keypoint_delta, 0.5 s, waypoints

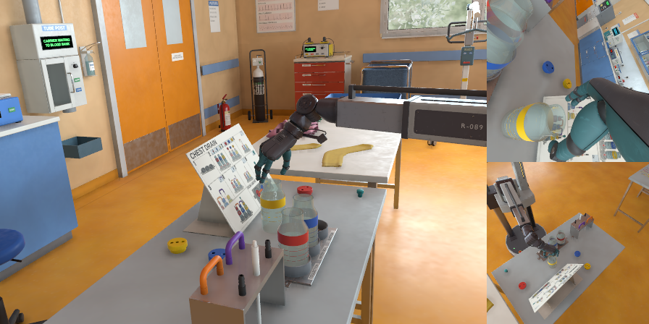R 61 431 1234, -21 94 27, -80 -1 -59, 75, tips 15 2 122, 24 92 122, 7 93 123, -9 32 78, -18 32 70. Base. Camera 1374, -2 30 95, 100 6 0

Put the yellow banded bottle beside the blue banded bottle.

R499530500496501497504501502t500503500i500498500m500498500r500500500l500500500
